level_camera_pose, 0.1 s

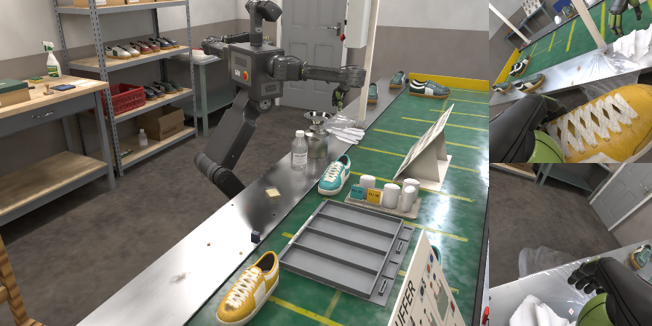R 505 674 2137, 0 100 1, -9 -1 100, 73, tips 15 3 125, 21 90 126, 4 91 126, -12 91 121, -27 92 108. L 173 528 2447, 0 100 1, -100 0 0, 74, tips 15 0 124, 21 -89 125, 4 -89 125, -12 -89 122, -27 -88 109. Base. Camera 837, -1 43 90, 100 1 0
R626669784500600501491499600073t500500500i500500500m500500500r500500500l500500500 L543632862500600501400500500074t500500500i500500500m500500500r500500500l500500500 B500500500

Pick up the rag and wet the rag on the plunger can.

R628670783500600501497499600068t501506500i500499500m500498499r500499500l500499500 L543632862500600501400500500059t500453493i500526498m500513499r500506500l500503501
